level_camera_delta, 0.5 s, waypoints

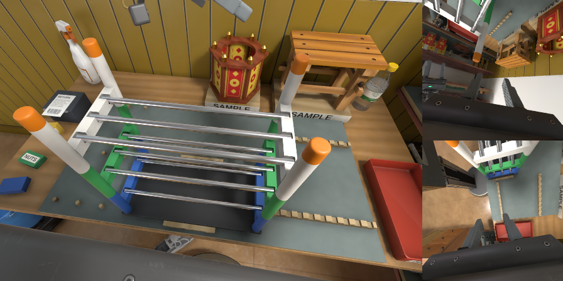R 338 196 191, -15 98 -11, 7 12 99, 44. L 41 142 374, 77 59 25, -31 0 95, 45. Base. Head 9 54. Camera 717, 0 81 58, 100 0 0

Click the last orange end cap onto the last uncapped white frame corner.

done
